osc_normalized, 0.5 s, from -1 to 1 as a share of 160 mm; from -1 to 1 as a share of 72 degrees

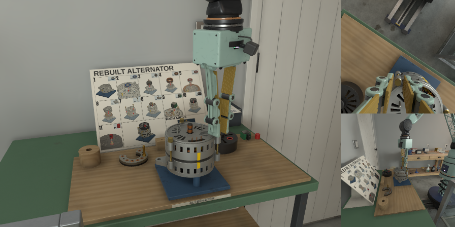R 847 208 183, 0 0 -100, -44 90 0, 22. Camera 245 492 470, 90 -23 -36, -26 -97 -2

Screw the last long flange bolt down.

[-0.001, -0.001, 0.008, 0.001, 0.007, 0.425, 0.75]
